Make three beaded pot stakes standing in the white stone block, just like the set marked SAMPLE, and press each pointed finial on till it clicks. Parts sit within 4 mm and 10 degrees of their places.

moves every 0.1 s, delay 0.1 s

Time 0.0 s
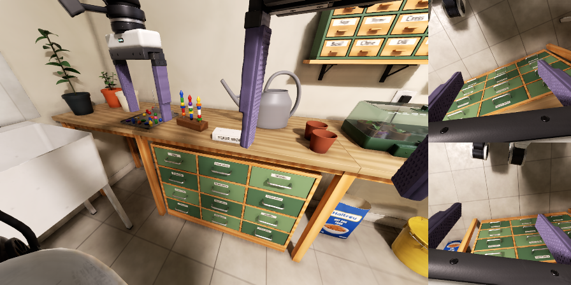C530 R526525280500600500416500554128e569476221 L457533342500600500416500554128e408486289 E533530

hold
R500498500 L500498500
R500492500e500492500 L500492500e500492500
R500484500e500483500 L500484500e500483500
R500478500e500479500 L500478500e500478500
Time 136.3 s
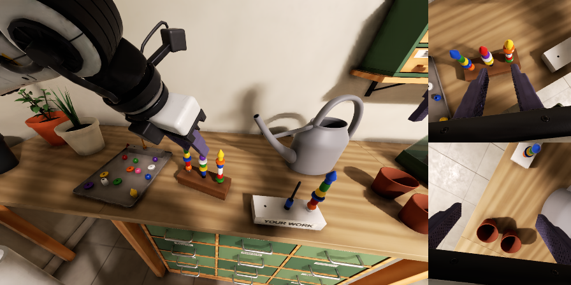C536 R605533298500600500476500597128e623499233 L487554319526584548588500453039e400518291 E506535

L441499518501489501500
L441502518501489501500
L442504518501489500500
L442507518501488500500
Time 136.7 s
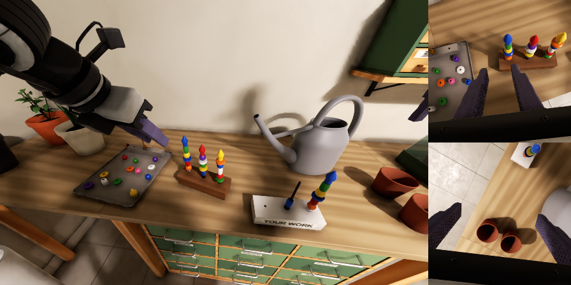C536 R605533298500600500476500597128e623499233 L461554327518583553595500468039e382524277 E506535

L442512518502488500500
L443517517502488500500
L445521516501488501500
L447526516501488501500
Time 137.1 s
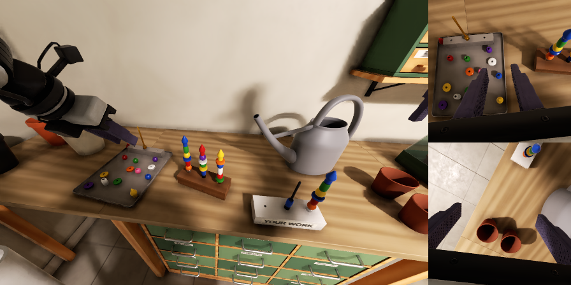C536 R605533298500600500476500597128e623499233 L435560335508582557599500486039e371533262 E506535

L449530515502488500500
L452534514502488500500
L454537513502489501500
L457539513502489501500
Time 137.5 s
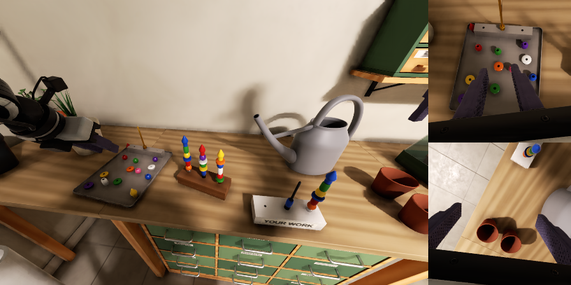C536 R605533298500600500476500597128e623499233 L413574342498580559600500504039e366539250 E506535

L459540512502489500500
L464537510501490500500
L470531509501492500500
L478522507501494500500
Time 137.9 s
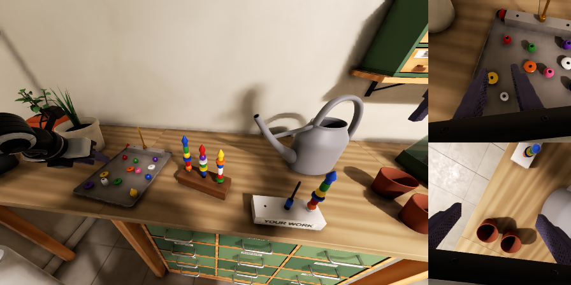C536 R605533298500600500476500597128e623499233 L396591346488579560598500519039e364541243 E506535

L486514504501496500500
L494507501
hold
hold
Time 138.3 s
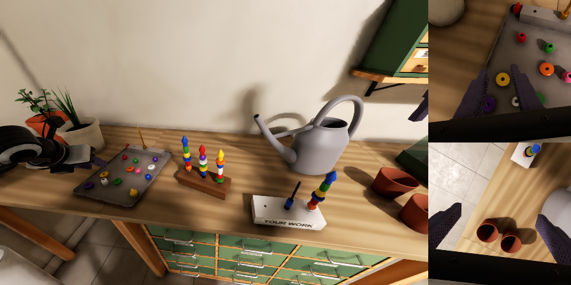C536 R605533298500600500476500597128e623499233 L390597348485579560597500524039e364542242 E506535

hold
L501507505
L501516508
L500523506
L500525502
